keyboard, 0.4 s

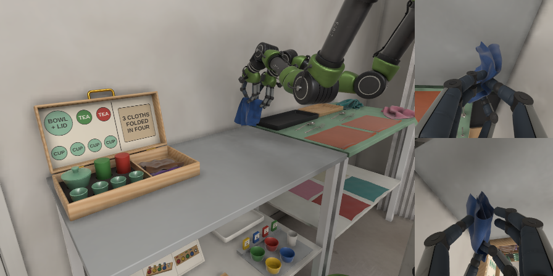R 249 253 1243, -31 95 -7, 41 6 -91, 35, tips 0 -26 145, 12 26 147, -12 26 147. L 194 227 1219, 1 97 22, -67 -16 72, 0, tips 0 10 144, 12 -3 146, -12 -2 146. Base. Camera 1290, 0 32 95, 100 1 0

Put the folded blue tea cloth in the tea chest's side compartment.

R> x14 thumb 0 6 0 index 0 -6 0 middle 0 -6 0
